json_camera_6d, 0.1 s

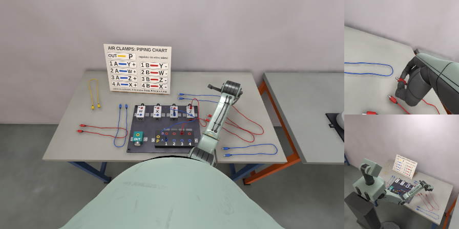R 314 -79 929, -2 52 85, 62 -66 42, 0, tips 23 41 128, 25 68 131, 8 53 76, -13 51 68. Base. Head 0 56. Camera 810, 0 -56 -83
{"arm": {"position": [0.314, -0.079, 0.929], "rotation": [-0.782, -0.540, 0.311, 0.623, -0.658, 0.424], "gripper": 0.000, "thumb": [0.023, 0.041, 0.128], "index": [0.025, 0.068, 0.131], "middle": [0.008, 0.053, 0.076], "ring": [-0.013, 0.051, 0.068]}, "base": [0.000, 0.000, 0.000], "head": [0.001, 0.977]}

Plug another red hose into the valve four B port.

{"arm": {"position": [0.316, -0.108, 0.879], "rotation": [-0.804, -0.551, 0.224, 0.589, -0.688, 0.424], "gripper": 0.000, "thumb": [0.024, 0.047, 0.126], "index": [0.026, 0.062, 0.128], "middle": [0.008, 0.054, 0.076], "ring": [-0.013, 0.052, 0.067]}, "base": [0.000, 0.000, 0.000], "head": [0.001, 0.977]}
